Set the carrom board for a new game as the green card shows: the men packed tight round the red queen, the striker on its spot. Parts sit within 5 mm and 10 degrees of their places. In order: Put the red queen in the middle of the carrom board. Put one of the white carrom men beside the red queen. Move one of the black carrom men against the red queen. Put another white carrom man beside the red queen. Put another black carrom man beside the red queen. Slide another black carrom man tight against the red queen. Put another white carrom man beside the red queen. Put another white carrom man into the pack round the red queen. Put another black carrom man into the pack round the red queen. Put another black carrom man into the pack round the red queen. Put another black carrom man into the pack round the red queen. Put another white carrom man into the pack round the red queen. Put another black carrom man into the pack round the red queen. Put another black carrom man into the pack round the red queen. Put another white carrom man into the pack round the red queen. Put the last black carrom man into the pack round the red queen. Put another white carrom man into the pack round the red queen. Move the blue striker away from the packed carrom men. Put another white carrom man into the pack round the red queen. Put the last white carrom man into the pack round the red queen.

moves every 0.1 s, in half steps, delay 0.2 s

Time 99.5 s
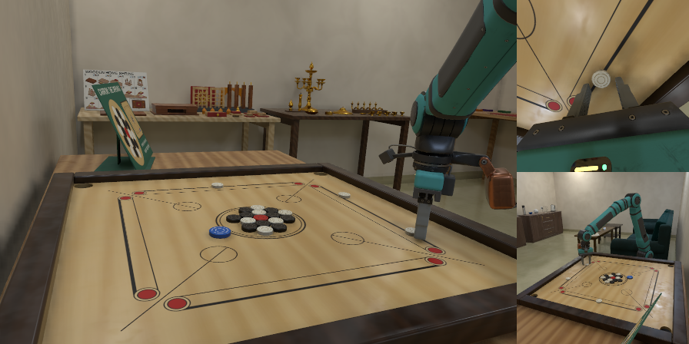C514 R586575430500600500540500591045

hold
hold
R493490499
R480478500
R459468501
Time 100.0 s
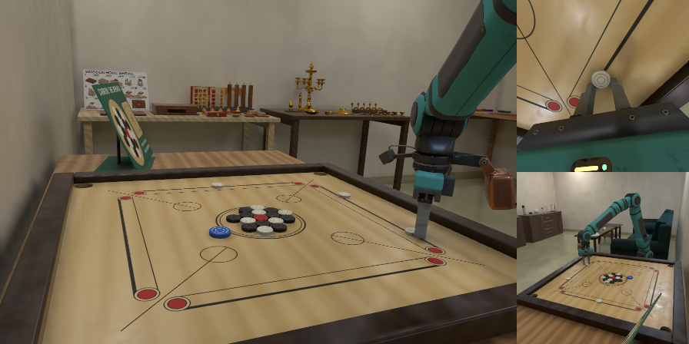C514 R586575430500600500540500591030

R433468501
R406472500
R385478503
R372482502
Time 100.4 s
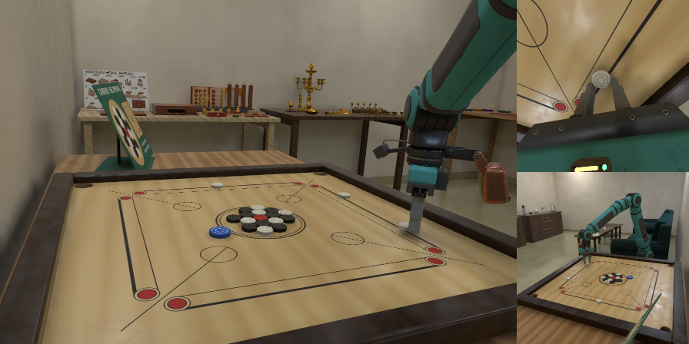C514 R581572430500600500540500591030

R366486503
R361492502
R361496502
R361502502
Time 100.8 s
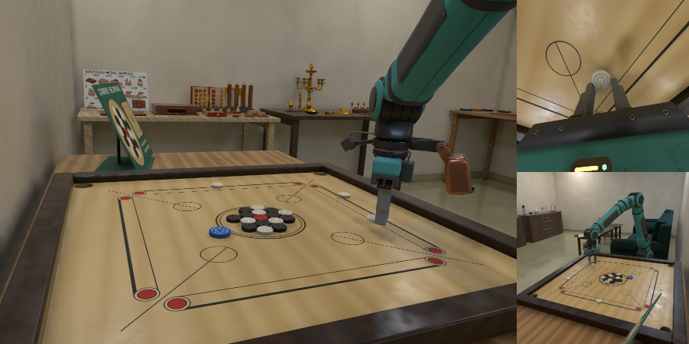C514 R563569431500600500540500591030

R364506503
R372508502
R385510503
R409508501
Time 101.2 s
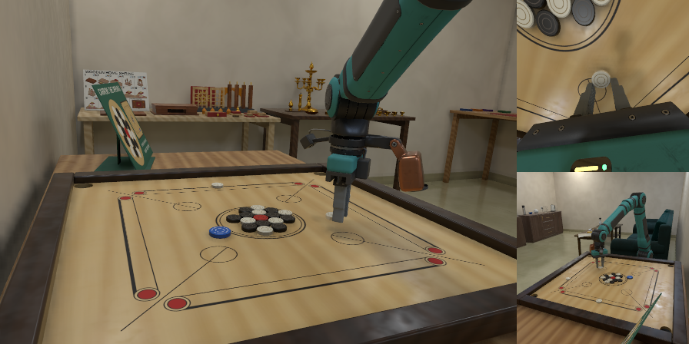C514 R543569432500600500541500591030

R436506500
R462504499
hold
hold
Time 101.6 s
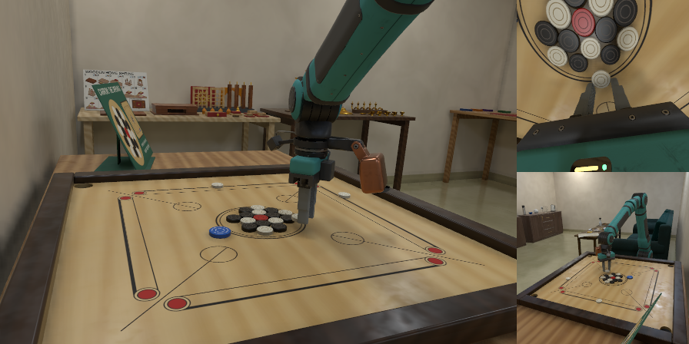C514 R528571432500600500541500591030

R497498499
hold
hold
R499508498
R499518498
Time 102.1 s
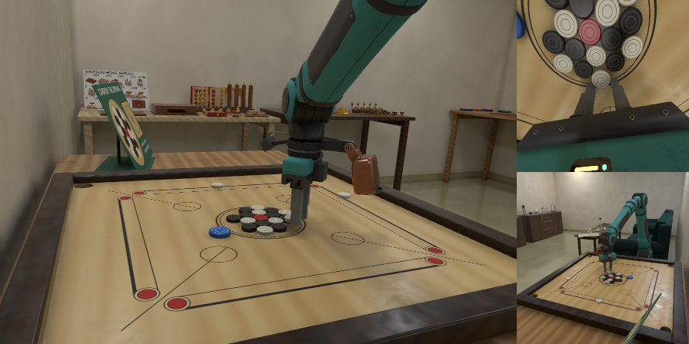C514 R525572432500600500540500591030

R496522500
R494516501
R494508501
R496502500502500499515
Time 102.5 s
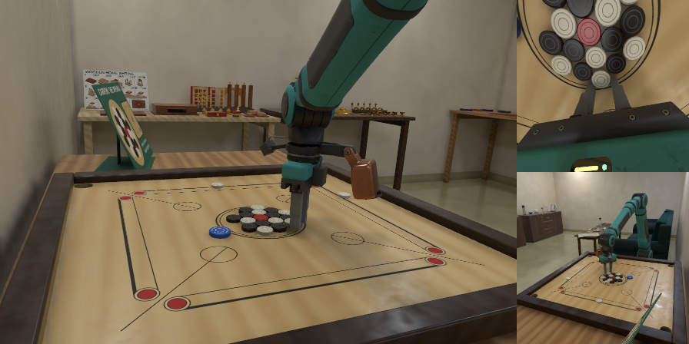C514 R525574432500600500540500591030

hold
hold
R500498500500500500500
R500496500
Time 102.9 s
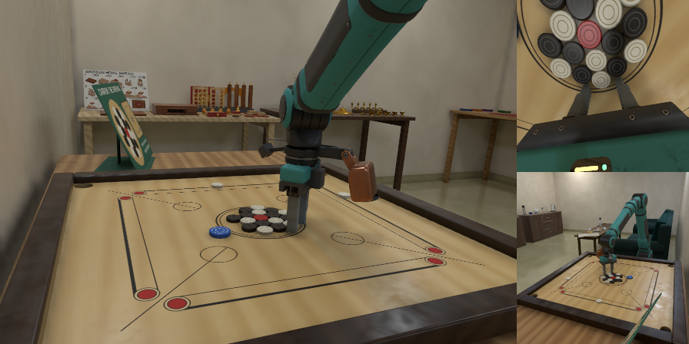C514 R524575432500600500540500591045

R502484499
R498470496500498500510
R477464488500490500500
R449466479500478500500
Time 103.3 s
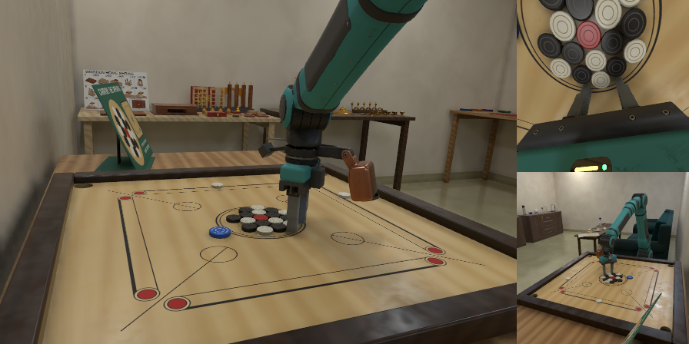C514 R524575433500600500540500591048

R412474468500464500500
R385480460500454500500
R368488454500448500500
R364496450500446500500
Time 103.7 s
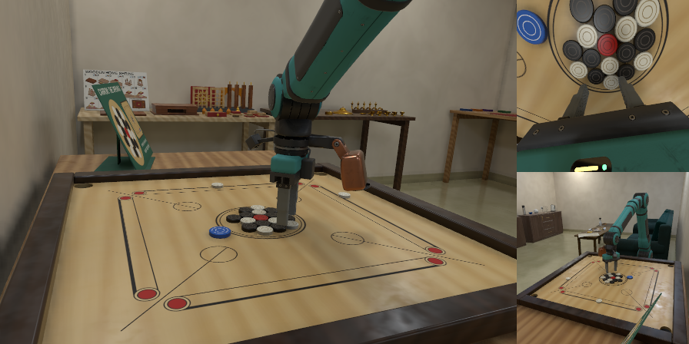C514 R517570430500600500530500595055

R374506454500448500500
R390512460500454502500
R420512471500466502500
R446510480500476502500
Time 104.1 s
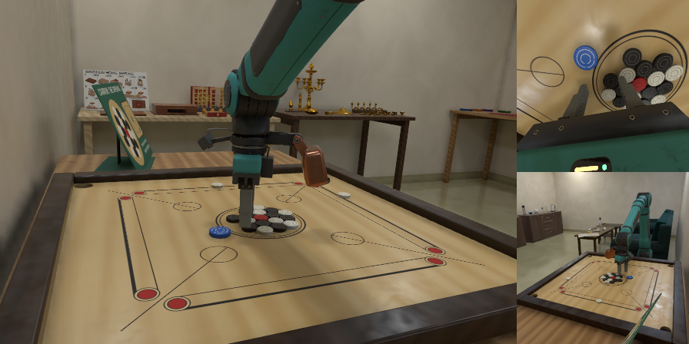C514 R497570423501600500503500600055

hold
hold
hold
hold
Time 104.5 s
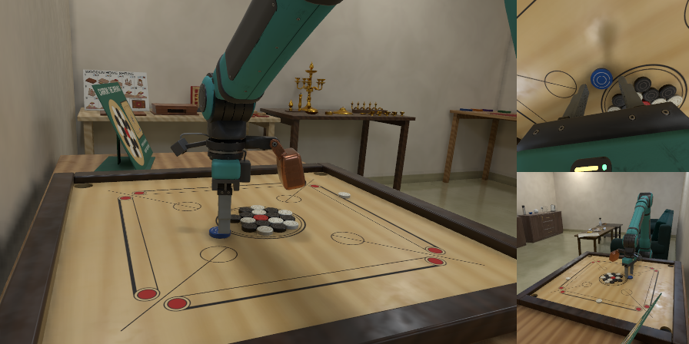C514 R489572420500600500490500599055

hold
R500508498
R500518498
R500520498
R500516498
hold
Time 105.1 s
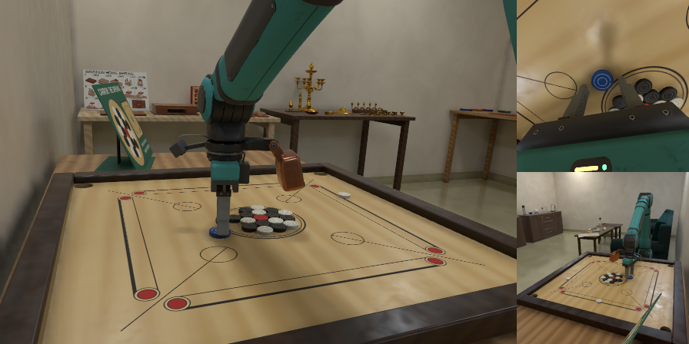C514 R488573420500600500489500599055

hold
hold
R502498500500500500483
hold
